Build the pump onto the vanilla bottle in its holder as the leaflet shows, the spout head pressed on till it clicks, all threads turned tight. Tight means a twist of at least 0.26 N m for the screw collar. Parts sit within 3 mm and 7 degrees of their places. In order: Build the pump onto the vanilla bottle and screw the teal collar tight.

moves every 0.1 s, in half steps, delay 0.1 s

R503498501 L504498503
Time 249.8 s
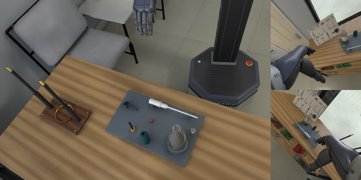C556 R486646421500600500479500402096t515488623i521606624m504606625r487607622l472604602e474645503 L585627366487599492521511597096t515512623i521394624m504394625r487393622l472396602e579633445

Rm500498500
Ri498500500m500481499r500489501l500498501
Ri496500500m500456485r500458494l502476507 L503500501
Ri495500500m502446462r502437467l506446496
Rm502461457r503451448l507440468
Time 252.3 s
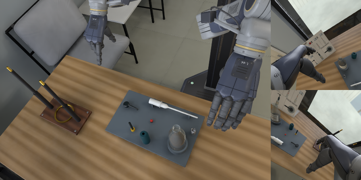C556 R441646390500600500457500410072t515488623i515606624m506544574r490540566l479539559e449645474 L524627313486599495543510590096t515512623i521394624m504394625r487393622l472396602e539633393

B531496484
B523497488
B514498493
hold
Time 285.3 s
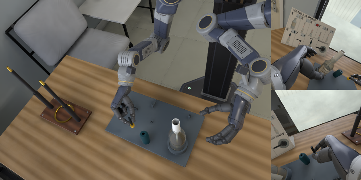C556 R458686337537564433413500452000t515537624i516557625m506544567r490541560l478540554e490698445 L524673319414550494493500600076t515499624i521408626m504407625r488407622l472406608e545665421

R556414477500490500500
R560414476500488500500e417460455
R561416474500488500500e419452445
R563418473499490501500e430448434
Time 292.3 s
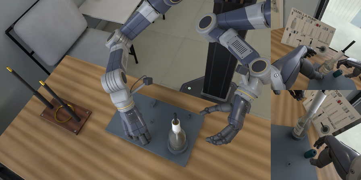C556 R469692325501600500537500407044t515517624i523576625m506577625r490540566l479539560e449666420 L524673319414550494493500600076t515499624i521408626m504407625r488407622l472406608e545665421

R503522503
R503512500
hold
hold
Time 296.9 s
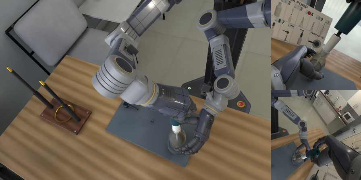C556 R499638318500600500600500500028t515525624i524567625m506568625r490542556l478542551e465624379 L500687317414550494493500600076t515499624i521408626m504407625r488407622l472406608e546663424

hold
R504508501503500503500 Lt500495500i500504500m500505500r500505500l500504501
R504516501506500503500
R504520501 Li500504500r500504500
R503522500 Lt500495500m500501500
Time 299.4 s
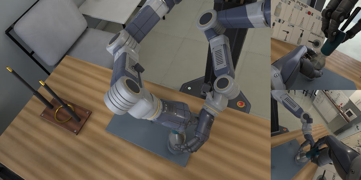C556 R499656318499600502600501498028t516525624i523567625m506568625r490543556l478542551e462635382 L499687317414550494493500600055t515490624i521421626m504419625r488419622l472417609e546663424

R501502501501556501500e467526535 Lt501484498i500506499m500503499
R501502501499584501500 Lt501483498i500507499r500502500
R501504501500602500500 Lt501483498i500509499m500506499l500502500
R501502501500608500500e464522549 Lr500503499
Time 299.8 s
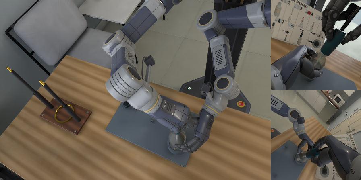C556 R499656318499600502591502459028t515525624i523567625m506568625r490543556l478542551e456640389 L499687317414550494493500600052t515488624i521421625m504420625r488422622l472423609e546663424

R501502501500606500500
R501502501500606500500
R501502501500606500500e496482499
R501502501500608500500
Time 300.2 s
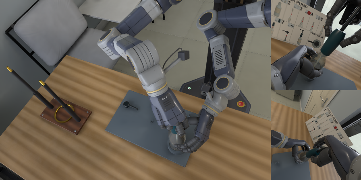C556 R499656318501600502534502406028t515525624i523567625m507568625r490543556l478542551e450642396 L499687317414550494493500600051t515488624i521422625m504421625r487423621l472424609e546663424

R501502501501610501500
R503502500501612501500e546468441
R504502501501612501500e551448440
R503502503501612501500e552418444
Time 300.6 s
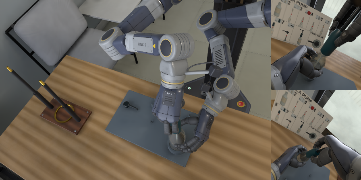C556 R499656318503600501454502411028t515525624i523567625m507568625r490543556l478542551e456636388 L499687317414550494493500600051t515488624i521422625m504421625r487423621l472424609e546663424

R503502503501612501500e560400450
R503504503503610503500e569392459
R501504504503610503500e581384469
R500502503501602501500e585398479
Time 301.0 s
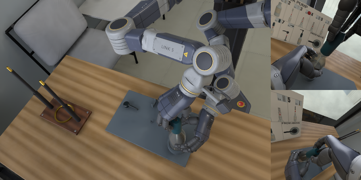C556 R499656318503600499403502474028t515525624i523567625m507568625r490543556l478542551e468616378 L499687317414550494493500600051t515488624i521422625m504421625r487423621l472424609e546663424

R500500503500590500500e582426484
R501500501500558500500e557462490
hold
R501500504500504500500
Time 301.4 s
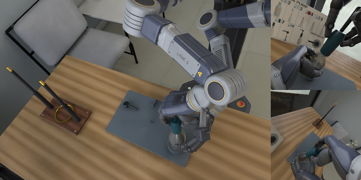C556 R499656317501600498407501536028t516525624i523567625m507568625r490543556l478542551e484599374 L499687317414550494493500600051t515488624i521422625m504421625r487423621l472424609e546663424

hold
Rt501513497i500494499
R503500500501498501500t500505499i500498499m500498499
R503498500504494501500t500499500i500501500m500501500e513492499
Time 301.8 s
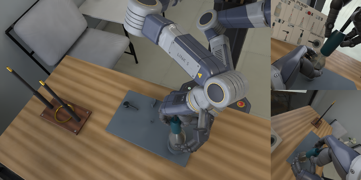C556 R499656318501600498408501538028t516525624i523567625m507568625r490543556l478542551e485599374 L499687317414550494493500600051t515488624i521422625m504421625r487423621l472424609e546663424

R504498501504474501500t500498500i499502500m500502500
R503500503501448501500t500497500i499503500m500503500
R501500504500422500500t500496500i500504500m500504500e446484530
R501498504499402499500t499495500i500506500m500507500r500498503l501498502e420500538
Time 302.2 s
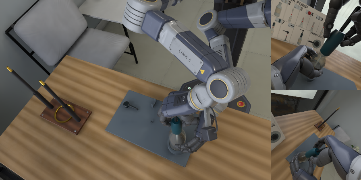C556 R499656317500600500402500518033t516522624i523570625m507570625r490543556l478542551e483596376 L500687317414550494493500600051t515488624i521422625m504421625r487423621l472424609e546663424

R501496501499392499500t499497500m500505500r500499503l500499503
R501498501500392500500i500503500r500498507l501498505e407518556
R503500503500390500500l500499504e403550558
R501500501499390499500r500500503
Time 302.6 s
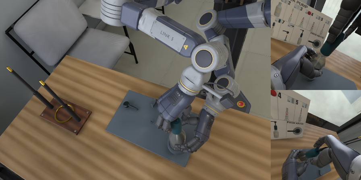C556 R499656318500600500418500443043t515518624i523576625m507576625r490541560l478540554e465597386 L500687317414550494493500600051t515488624i521422625m504421625r487423621l472424609e546663424

R500498503499394499500r500500502l500500502
R500498503500398500500r500500502
R501500501500404500500l501500502e454552547
R503500500500410497500
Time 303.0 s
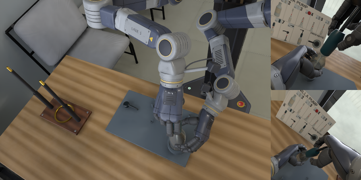C556 R499656318499600500486500401044t515518624i523576625m507576625r490541565l478540558e448608400 L500687317414550494493500600051t515488624i521422625m504421625r487423621l472424609e546663424

R503500500500412497500r500500501
R500500500500412500500l500499501
R500500500500412500500e509546478 Le499500499
R503500500500406500500e522532462
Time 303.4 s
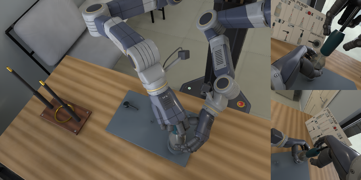C556 R499656318500600500551500414044t515518624i523576625m507576625r490541566l479539559e443621403 L499687317414550494493500600051t515488624i521422625m504421625r487423621l472424609e546663424

R503500500500400500500e538522444
R503500500500400500500
R503500500500408500500e556496432
R504500501500434500500
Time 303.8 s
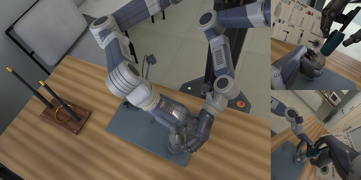C556 R499656318500600500595500470044t515518624i523576625m507576625r490541566l478539560e451626392 L499687317414550494493500600051t515488624i521422625m504421625r487423621l472424609e546663424

R503498503499470501500
hold
hold
R501498501500500500500
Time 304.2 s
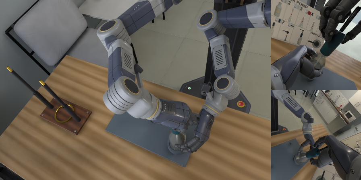C556 R499656318500600500600500500044t515518624i523576625m507576625r490541566l478539560e457625386 L499687317414550494493500600051t515488624i521422625m504421625r487423621l472424609e546663424

hold
hold
R503500500501502501500t500505501i501496501m500495500
R503500500501504501500
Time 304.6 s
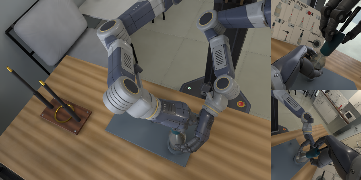C556 R499656318501600500600499500044t515518624i523576625m507576625r490541566l478539560e457625386 L499687317414550494493500600051t515488624i521422625m504421625r487423621l472424609e546663424

R501500501500506500500i500495500m500495500
Rt500501500m500499500
R503498503500504500500t500506499i499495499m500497499r500500499l501500499
R503498503500510500500t501511498i499494499m500494499r500500497l501500497
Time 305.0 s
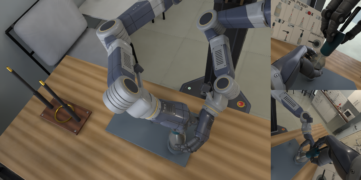C556 R499656318500600500600500497034t515522625i524571626m507571626r490541566l478539560e456625386 L499687317414550494493500600051t515488624i521422625m504421625r487423621l472424609e546663424

R503498503499530501500t501515496i499492498m499492497
R503498503499554501500m499493498r500500497l501500497e461504543
R501500501500580500500t502514497i500492499m500492498r500500497l501501497 Lt501482498i499508500r501502500
R501498501500598500500m500493498e452484563
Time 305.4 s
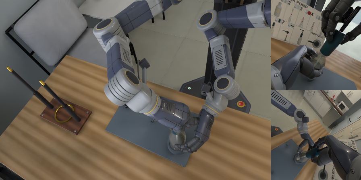C556 R499656318500600500597500474028t514526624i523568625m506569625r490540563l479539557e451626392 L499687317414550494493500600051t515488624i521422625m504421625r487423621l472424609e546663424

R503498503500600500500r500500497l500500498
R504500501500594500500t502511497i499494498m500494498l500500498e477452542
R506500500500590500500t502508498i499496499m500496499r500501497l500500498
R504500501500588500500t502506499i499497499m500497499l500501498e507430507
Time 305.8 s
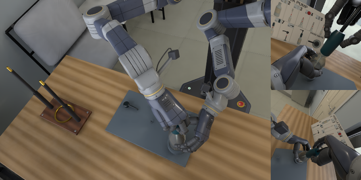C556 R499656318500600500555500416028t514526624i524567626m506569625r490540560l479539554e443619403 L499687317414550494493500600051t515488624i521422626m504421625r488422621l472424609e546663424

R504500501500588500500t502505499i499498499l500501499e517452486
R504500501500594500500r500501500l500501501e526490461
R504500499500600500500t502506499i499497499
R503500497501606501500t502509498i499495499m500495499l500501500
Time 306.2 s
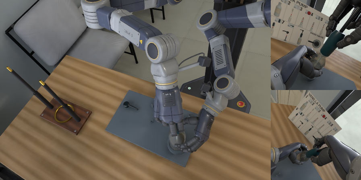C556 R499657318500600500490500401029t515525624i524568625m507569625r490541558l479541552e447610401 L499687317414550494493500600051t515488624i521422626m504421625r488423621l472424609e546663424

R503500500501608501500t502513497i499493499m500493498r500501499
R504500501501608501500t502514497l500501499e583476428
R503500500501610501500r499501498l500500499
R501500501501610501500t501512497m499494498e590490438
